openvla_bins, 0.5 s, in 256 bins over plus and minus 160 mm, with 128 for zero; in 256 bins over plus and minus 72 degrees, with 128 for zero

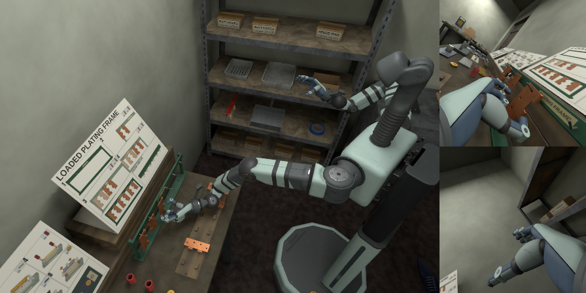R 392 -286 1323, -92 14 -36, -27 -90 34, 81, tips 13 -10 103, 18 89 104, 3 90 105, -11 90 102. L -228 252 1141, -97 -19 13, 22 -65 73, 36, tips 12 -6 94, 13 -73 94, 5 -36 62, -8 -34 55. Base. Camera 1103, -1 -69 -73

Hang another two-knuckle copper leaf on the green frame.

128 128 128 128 128 128 255 128 128 128 128 128 128 128 128 128 128 128 128 183 153 109 111 157 79 113 128 128 128 128 128 128 128 128 128 128 128 128 128 128 128
